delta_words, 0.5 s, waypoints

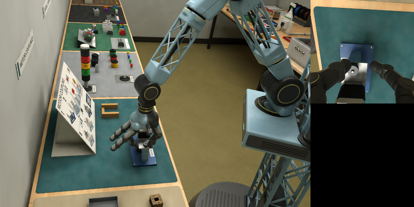R 29 807 912, 1 100 0, -98 1 -19, 36, tips 0 -34 177, 30 125 157, 0 25 178, -30 124 157. Camera 930, 6 55 83, 99 -10 0

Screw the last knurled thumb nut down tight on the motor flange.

R right 18 away 11 ccw 11 close 5t500507499i500500500m500500500r500500500
